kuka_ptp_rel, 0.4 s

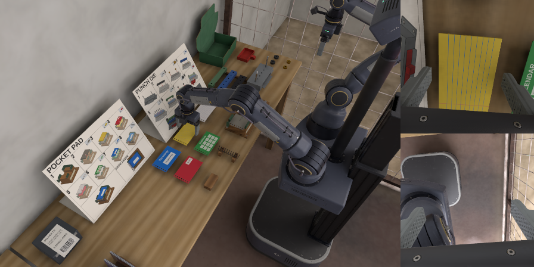R joints -13 -29 -5 105 -23 106 2, 201 -326 353, 0 0 -100, 0 -100 0, 110. L joints -7 58 -8 60 -15 64 99, 621 182 46, 0 0 -100, -100 0 0, 90. Torso joints 495. Base. Camera 76 1013 1196, 32 -56 -77, -87 -50 0

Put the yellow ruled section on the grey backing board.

L: PTP_REL {A1 0.34, A2 0.80, A3 -0.10, A4 0.18, A5 0.02, A6 -1.06, A7 -0.07}
